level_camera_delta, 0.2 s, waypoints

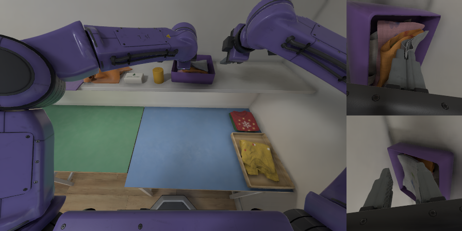R 205 196 472, 1 63 78, -8 78 -63, 40. L 53 251 527, 12 63 77, 3 -78 63, 4. Base. Head 0 50. Camera 741, 0 77 64, 100 0 0

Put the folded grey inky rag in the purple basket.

R500500500 L499500492500500500502 B500500500
